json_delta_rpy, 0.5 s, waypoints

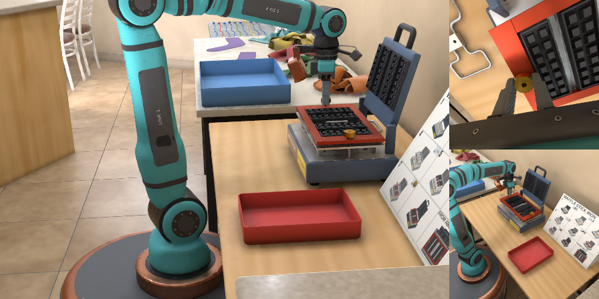R 401 330 145, 0 0 -100, 22 -98 0, 27. Camera 764 -1366 639, -35 87 -35, 93 36 -3

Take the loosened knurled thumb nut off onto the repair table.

{"arm": {"position": {"x": -0.2, "y": -1.1, "z": 15.2}, "rotation": {"roll": 0.0, "pitch": 0.2, "yaw": -0.1}, "grip": 0.00}}
